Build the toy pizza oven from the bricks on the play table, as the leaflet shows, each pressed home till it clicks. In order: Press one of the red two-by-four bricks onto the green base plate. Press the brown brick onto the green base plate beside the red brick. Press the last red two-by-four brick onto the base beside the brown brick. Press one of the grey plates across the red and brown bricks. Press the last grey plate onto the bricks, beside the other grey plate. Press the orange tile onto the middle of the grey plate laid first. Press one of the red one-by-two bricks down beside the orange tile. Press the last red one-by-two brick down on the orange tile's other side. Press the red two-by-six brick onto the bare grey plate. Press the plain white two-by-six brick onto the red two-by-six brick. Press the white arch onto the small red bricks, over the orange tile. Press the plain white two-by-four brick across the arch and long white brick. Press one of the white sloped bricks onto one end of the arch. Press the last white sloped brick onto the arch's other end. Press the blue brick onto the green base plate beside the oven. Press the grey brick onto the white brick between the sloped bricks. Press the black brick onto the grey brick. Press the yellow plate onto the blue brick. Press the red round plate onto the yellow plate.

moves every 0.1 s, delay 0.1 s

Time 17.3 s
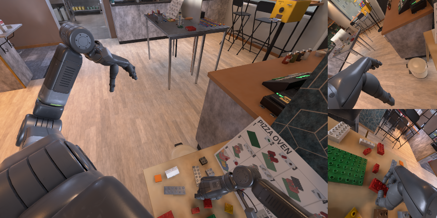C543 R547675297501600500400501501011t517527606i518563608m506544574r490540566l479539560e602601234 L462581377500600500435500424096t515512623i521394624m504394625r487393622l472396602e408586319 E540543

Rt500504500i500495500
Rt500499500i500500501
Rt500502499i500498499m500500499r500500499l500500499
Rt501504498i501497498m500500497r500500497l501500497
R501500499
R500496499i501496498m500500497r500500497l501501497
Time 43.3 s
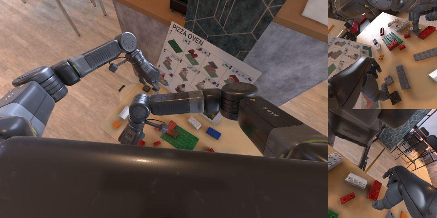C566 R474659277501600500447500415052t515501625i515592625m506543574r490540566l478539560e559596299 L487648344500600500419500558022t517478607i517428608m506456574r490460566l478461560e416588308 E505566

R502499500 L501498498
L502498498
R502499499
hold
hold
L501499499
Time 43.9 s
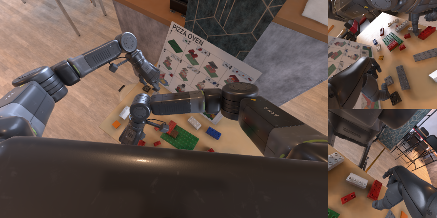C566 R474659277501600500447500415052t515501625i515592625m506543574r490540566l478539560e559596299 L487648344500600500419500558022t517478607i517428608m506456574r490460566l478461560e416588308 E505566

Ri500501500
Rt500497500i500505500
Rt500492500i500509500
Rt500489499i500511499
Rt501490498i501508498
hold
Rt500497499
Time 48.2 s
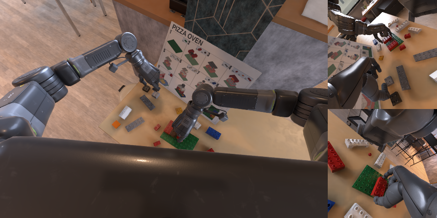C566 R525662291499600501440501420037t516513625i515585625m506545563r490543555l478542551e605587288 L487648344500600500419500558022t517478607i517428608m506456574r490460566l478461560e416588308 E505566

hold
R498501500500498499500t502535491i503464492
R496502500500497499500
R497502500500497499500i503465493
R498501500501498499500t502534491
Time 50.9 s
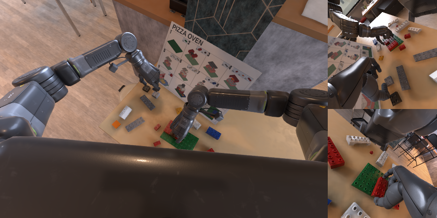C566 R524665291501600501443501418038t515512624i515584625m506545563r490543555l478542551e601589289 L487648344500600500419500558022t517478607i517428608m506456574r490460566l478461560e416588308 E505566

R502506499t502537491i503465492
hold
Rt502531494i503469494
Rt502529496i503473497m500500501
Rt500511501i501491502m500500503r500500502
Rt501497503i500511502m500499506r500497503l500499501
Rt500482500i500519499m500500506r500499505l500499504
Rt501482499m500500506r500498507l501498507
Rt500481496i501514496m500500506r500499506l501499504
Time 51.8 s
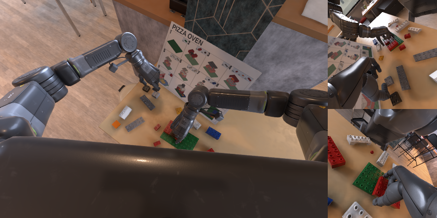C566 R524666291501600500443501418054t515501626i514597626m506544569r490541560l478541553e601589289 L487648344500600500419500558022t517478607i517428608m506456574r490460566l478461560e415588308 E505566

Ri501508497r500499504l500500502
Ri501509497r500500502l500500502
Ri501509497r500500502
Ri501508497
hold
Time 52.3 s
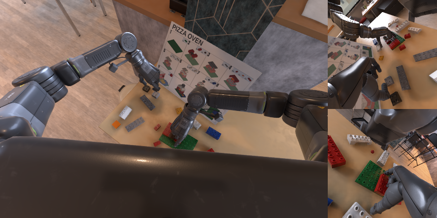C566 R524667291501600501443501418074t515487623i516608623m506544574r490540566l479540558e601590289 L487648344500600500419500558022t517478607i517428608m506456574r490460566l479461560e415588308 E505566

Rl500499501
Ri500501499
hold
R500499499i500501500
Ri500501500
hold
Ri499499500
R500499499 L499498498
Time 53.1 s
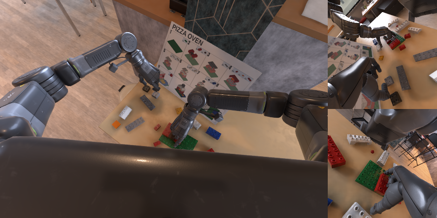C566 R524667291501600501443501418074t515487623i516608623m506544574r490540566l478539559e601590289 L487648344500600500419500558022t517478607i517428608m506456574r490460566l478461560e416588308 E505566

R500495499i499499500e501495503 L498492493500501500500
R500493500 L494489486500503500500
R500494499i500502499 L488494474500507500500
R500496498 L483504462500509500500
R500493499 L480513454500511500500
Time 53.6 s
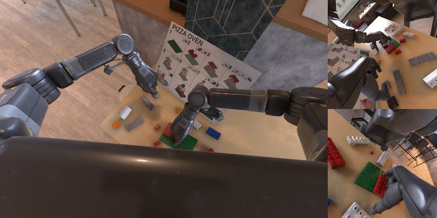C566 R524665290501600501443502418071t515487623i515602625m506544574r490540566l478539559e602588289 L482646334500600500424500565022t517478607i517428608m506456574r490460566l478461560e408588304 E505566

R502487499i500503499 L479518452500512500500
R508479499500503500500 L479522453499512500500
R517473499500506500500 L480525455499511500500
R533470497500512501500 L484526462500509500500
R548470496500518501500 L487526468500508500500
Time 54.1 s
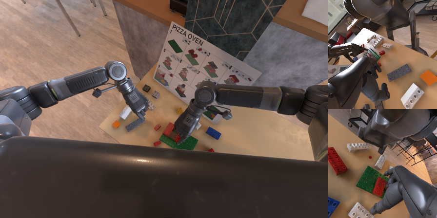C566 R532653290501600501436502423072t515487623i515603624m506544574r490540566l478539559e613581285 L471659310500600500439500579022t517478607i517428608m506456574r490460566l478461560e398591292 E505566

R557475495500521501500 L492522480500505500500
R560480495499522500500e547467446 L497518489
R557488496499521500500e538467447 L499510497500501500500
R551495497500519500500
R535505498500513500500
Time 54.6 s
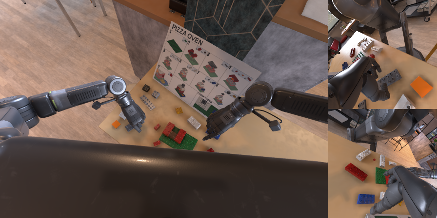C566 R561644288500600501412501453072t515487623i515603624m506544574r490540566l478539559e634565258 L468666305500600500443500582022t517478607i517428608m506456574r490460566l478461560e396593289 E505566

R519511499499507500500 L500499500
R507509500
hold
hold
hold
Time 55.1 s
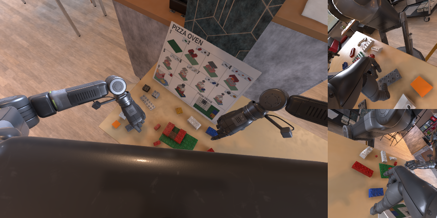C566 R566648287500600500409500459072t515487623i515604624m506544574r490540566l478539559e636564254 L469666305500600500443500582022t517478607i517428608m506456574r490460566l478461560e396593289 E505566

hold
R500499500
R499499501 L499500501
R498499501
L499500501
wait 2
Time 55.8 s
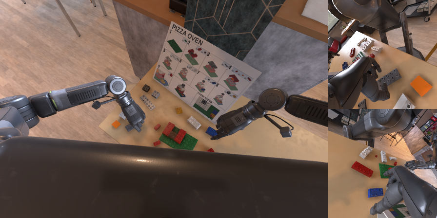C566 R566648288500600500409500459072t515487623i515604624m506544574r490540566l478539559e636564254 L468667305500600500443500582022t517478607i517428608m506456574r490460566l478461560e396593289 E505566

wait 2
L499504500t500496500i500503500
L498508501t500495500i500505500
L498509500i500505500
L499507500i500505500
L499504500500500501500t500498500i500505500
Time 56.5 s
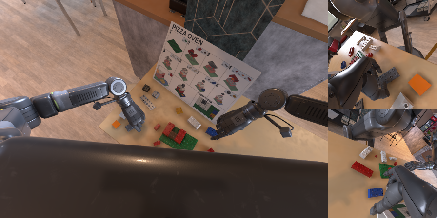C566 R566648288500600500409500459072t515487623i515604624m506544574r490540566l478539559e636564254 L468670305500600500443500582014t517474607i517433608m506456574r490460566l478461560e397595289 E505566

Li501505500
Lt501498500i501505500
Lt501497500i501505500
Lt500496500i500505500
Lt500498500i500501500
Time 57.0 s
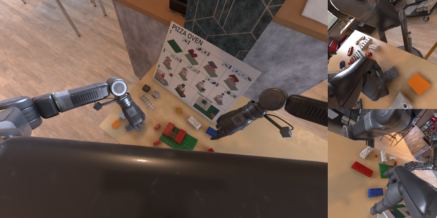C566 R566648288500600500409500459072t515487623i515604624m506544574r490540566l478539559e635564254 L468670306500600500443500582009t518471607i518439608m506456574r490460566l479461560e398595289 E505566

Lt500498498i500503498m500500499r500500499l500500499
Lm500500497r500500497l501500497
L500496500t500499498
L500491500m500500497r500500497
L500485500m500500497r500500497l500499498e495492503
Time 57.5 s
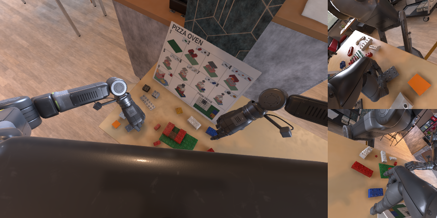C566 R566648288500600500409500459072t515487623i515604624m506544574r490540566l478539559e636564254 L468669305500600500443500582008t518471606i518439608m506456571r490460563l479461557e397595289 E505566

L499482500
L500487500
hold
hold
hold
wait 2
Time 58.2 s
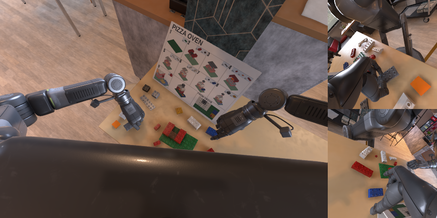C566 R566648288500600500409500459072t515487623i515604624m506544574r490540566l478539559e636564254 L468664305500600500443500582008t518471606i518439608m506456569r490460561l479460555e395592290 E505566

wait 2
L500498500
L504491499500504500500
L511484497499509499500
L521482494499516499500
L528484492499521500500
L533487492499525500500
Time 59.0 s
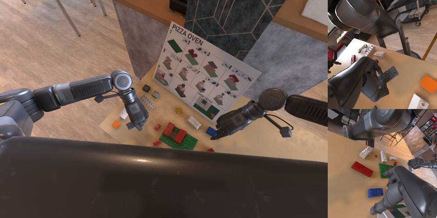C566 R566648288500600500409500459072t515487623i515604624m506544574r490540566l478539559e636564254 L474658303500600499458501591008t518471606i518439608m506456569r490460561l479460555e399592294 E505566

L535490491499527499500
L536493490499527499500
L536495489499527500500
L535497489499527500500
L535498490499527500500
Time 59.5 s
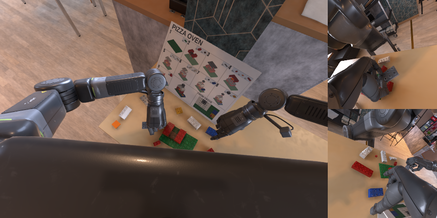C566 R566648287500600500409500459072t515487623i515604624m506544574r490540566l478539559e635564254 L493654298500600497507503600008t518471606i518439608m506456569r490460561l479460555e423596306 E505566

L535501490499528500500
L535504489499527500500e557492511
L532508490499524500500e554488510
L526511493500520500500e546493502
L516514495500514500500
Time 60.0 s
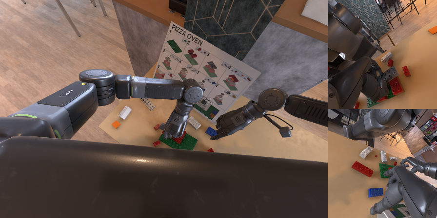C566 R566648288500600500409500459072t515487623i515604624m506544574r490540566l478539559e635564254 L511657293498600496552505585008t518471606i518439608m506456569r490460561l479460555e452594312 E505566

L507515497500507499500e516508491
L501510499e505508493
L500503499
hold
L499499500500500500500
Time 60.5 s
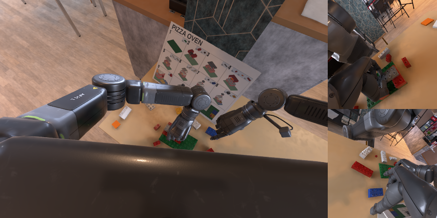C566 R566648288500600500409500459072t515487623i515604624m506544574r490540566l478539559e635564254 L514662291498600496560505580008t518471606i518439608m506456569r490460561l479460555e460596309 E505566

L499499500
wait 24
L497500496501498500500
L496501493501496500500
L496501494501497499500
L496501497501498499500
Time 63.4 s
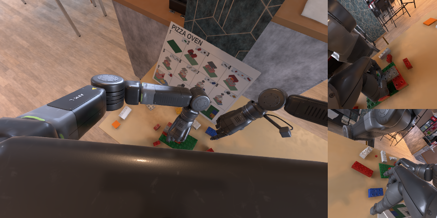C566 R566648288500600500409500459072t515487623i515604624m506544574r490540566l478539559e635564254 L514662290498600497558504581008t518471606i518439608m506456569r490460561l479460555e459597308 E505566

L497501498
L499502499
L500503499
L500503500
L499502500
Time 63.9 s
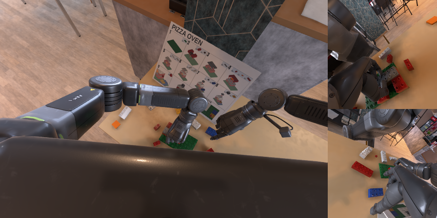C566 R566648288500600500409500459072t515487623i515604624m506544574r490540566l478539559e635564254 L513664289498600498556503582008t518471606i518439608m506456569r490460561l479460555e457598308 E505566

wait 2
Lt499499500i501504498m500500499r499499499l500500499
Ll500499499
L498504499t499498500i501505498m500500498r500499498l500499498
L497508499500500501500m500500498r500499498
L496512499m500500498
L495517498499499501500t500498499m500500498r500499498l500500499
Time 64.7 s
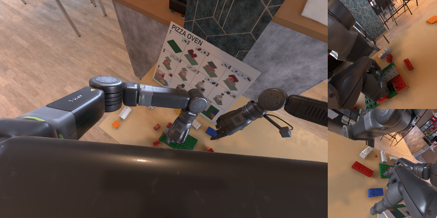C566 R566648288500600500409500459072t515487623i515604624m506544574r490540566l478539559e635564254 L513664289498600498556503583008t518470606i518438607m506456567r490459559l478459554e458598308 E505566

L494519498500499501500
L494519497502500499500
L493519497501500500500
L499500500500500500500
L499500500500500500500
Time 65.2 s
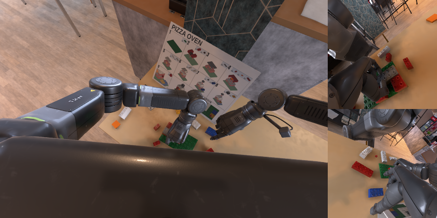C566 R565648288500600500409500459072t515487623i515604624m506544574r490540566l478539559e635564255 L513665290499600500556501583008t518470604i518437605m506456565r490458557l478459553e457599308 E505566

hold
L499502500t500498499
hold
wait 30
R498499501t500507502i500498501 L499501500i501505499
R497497501t500513502i500493501 L499500500t500499500i500502500
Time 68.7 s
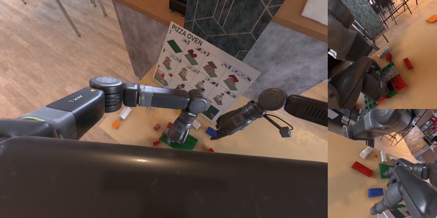C566 R566648288500600500409500459072t515487623i515604624m506544574r490540566l478539559e635564254 L513665290499600500556501583008t518470606i518438607m506456565r490458557l478459553e458598308 E505566

R496495502t500516501i500488501 L498496500t500501500i500499500
R494493503500499500500t500513496i500488497 L497491500
R490492505t500510491i500489492 L493483502500496499500t500503500i500498499
R485491507500499500500t500512483i500489485 L485479503500491499500t499505500i499494500m500500502r500500502l500500502
R473493513500498500500i501489485 L470482507500483500500t499510501i499489500m500501506l500500503
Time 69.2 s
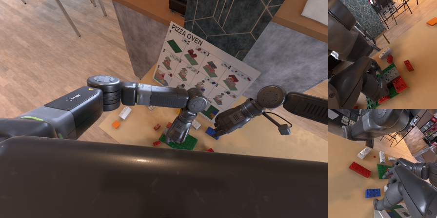C566 R563645289500600500409500458044t515507621i515587622m506544574r490540566l478539559e634565256 L512661290500600500554501584010t518471606i518437607m506456565r490458557l478459553e455597309 E505566

R461496519500496500500t501511490i502490490 L457488510500476500500t498513503i498485502m500500506r500502506l500500503
R451500525500495500500t500504497i501497496 L450494511500472500500t497513507i498485507m500500506l500500503
R447503527500495500500t501503499i501497499e466519549 L448498511499470500500m500500504r500501504
R445506528500496500500 L448501511499469500500r500500502
R445508528501496500500t500507498i501491497m500500498r500501498l501501498 L449502511500470500500r500500502l500500501
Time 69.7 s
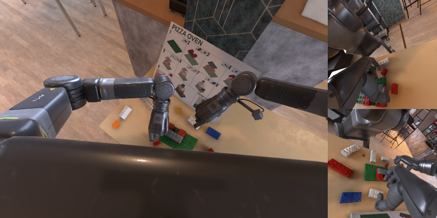C566 R540645302500600499413500451025t516519607i517574607m506544574r490540566l478539559e619575281 L488656295500600499508501600036t514488613i515417614m506457573r490460564l478459557e417595304 E505566

R446510527501495500500t500502500i500499500m500500501r500501500l501500500 L450505510500471500500r500500502l501502503
R446511527501495500500t500506499i500494499m500500499r500500499l500500499 L449506510500471500500t501500500e445481469
R447513527501495500500t500498501i499503502m500500501r500500501l500500501 L450508510500470500500m500500501
R447514527501495500500l500500501e442511528 L450511510501470500500
R447516527500495501500e438510523 L453515509501472500500
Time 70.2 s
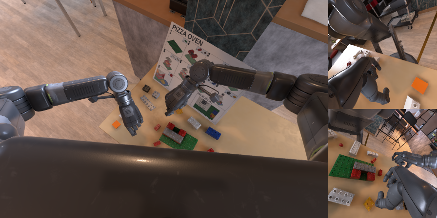C566 R514651316501600500417500444017t516524606i517569607m506544573r490540565l479539559e597583297 L464658301501600499459501591037t515489614i515417614m506457574r490460566l479461560e393587291 E505566

R449517526501496501500e436510516 L458517509500476500500
R454520523501496500500e437509509 L471519506500483500500
R461522521501496500500 L485518503500490500500
R474521514 L496511500
R487518507501499501500 L500503500
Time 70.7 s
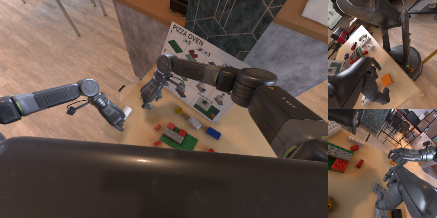C566 R489661329501600499422500437022t516521607i517572608m506544574r490540566l479539560e563588305 L446668305501600500427501569037t515489614i515417614m506457575r490460566l479461560e383582279 E505566

R497511503
R500504500
hold
hold
hold
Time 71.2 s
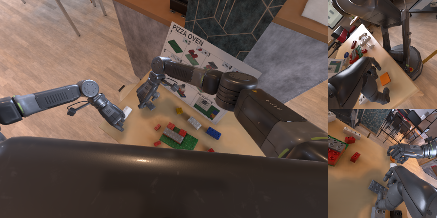C566 R485667331500600500423500437022t516521607i517572608m506544574r490540566l479539560e555590304 L446669305501600500427501568037t515489614i515417614m506457575r490460566l479461560e383583279 E505566

hold
R502499500 L501499499
R503499500 L502498499
hold
hold
hold
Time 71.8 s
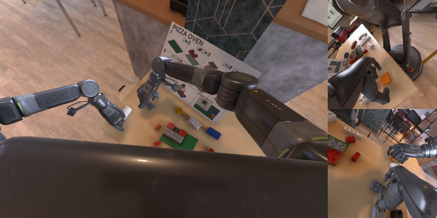C566 R485667332500600500423500437022t516521607i517572608m506544574r490540566l479539560e556590304 L446669305501600500427501569037t515489614i515417614m506457575r490460566l479461560e383583279 E505566

R499504499t501505500i501495500
R498509498500501500500
R498509498i501495500
R500507499t500502500i500495500
R501504499i500495500
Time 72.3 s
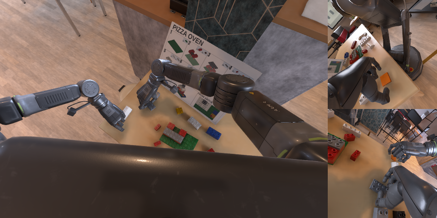C566 R484670331500600500422500437015t517526607i518567608m506544574r490540566l479539560e554591303 L446669305501600500427501569037t515489614i515417614m506457575r490460566l479461560e383583279 E505566

Rt500502500i500495500 L501499499
Rt501503500i501495500
Rt501504500i501495500
Rt500504500i500495500
Rt500500499i500498499
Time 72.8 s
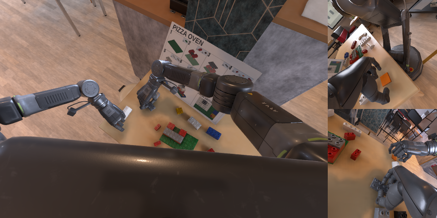C566 R484671331500600500422500437009t518529607i518560609m506544574r490540566l479539560e553592302 L446669305501600500427501569037t515489614i515417614m506457575r490460566l479461560e383583279 E505566

Rt500503498i501496498m500500498r500500498l500500498
Ri501497497m500500497r500500497
R500496499t500502498i500498498m500500497l500500497
R500491499m500500497r500500497
R501484500t500501499m500500497l500501498
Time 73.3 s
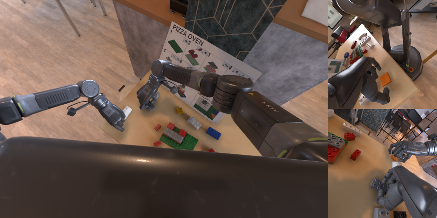C566 R484670331500600500422500437008t518530606i518561608m506544571r490540563l479539557e553592302 L446669305501600500427501569037t515489614i515417614m506457575r490460566l479461560e383583279 E505566

R501482500r499501498
R501487499
hold
hold
hold
